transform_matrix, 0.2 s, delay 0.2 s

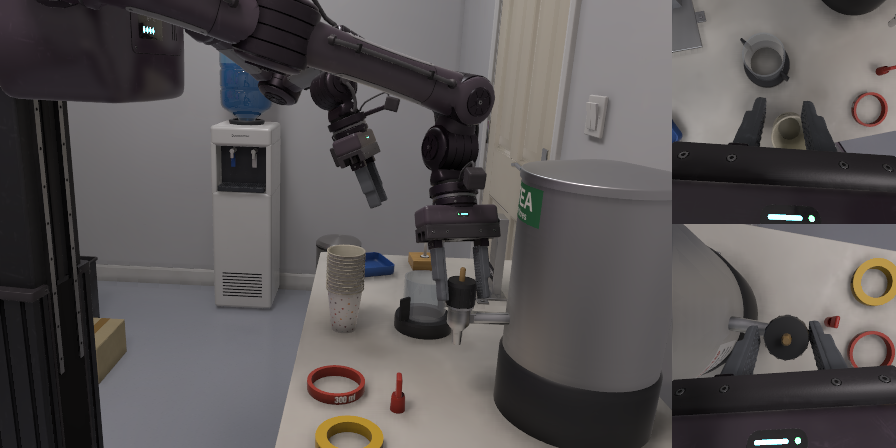R 603 -59 176, 15 -39 -91, -93 -36 0, 50. L 459 167 252, 42 -7 -91, -16 -99 0, 36. Base. Camera 529 -835 475, -14 96 -26, 99 15 3
right matrix: 0.328 -0.933 0.148 0.603 -0.847 -0.360 -0.391 -0.059 0.418 0.003 -0.908 0.176; gripper: 0.050
left matrix: 0.894 -0.161 0.419 0.459 -0.144 -0.987 -0.071 0.167 0.425 0.003 -0.905 0.252; gripper: 0.036
base: 0.000 0.000 0.000

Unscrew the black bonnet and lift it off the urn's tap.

right matrix: 0.305 -0.941 0.143 0.602 -0.852 -0.337 -0.401 -0.059 0.426 0.001 -0.905 0.175; gripper: 0.010
left matrix: 0.894 -0.160 0.418 0.459 -0.144 -0.987 -0.071 0.168 0.424 0.003 -0.906 0.252
